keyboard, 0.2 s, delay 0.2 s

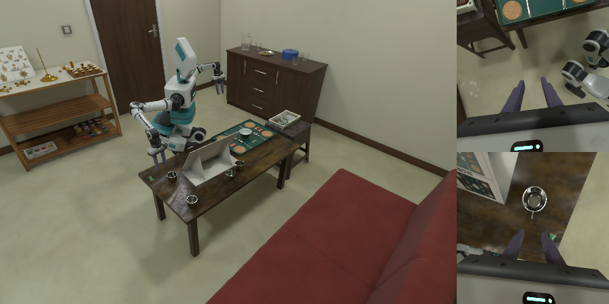R -446 1148 1393, 5 100 -2, -62 2 -78, 48. L -56 1026 2375, 16 96 -20, -78 0 -63, 45. Base. Camera 1245, 1 59 81, 100 -2 0

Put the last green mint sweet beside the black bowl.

R> a19 f7 s15 i1 e4
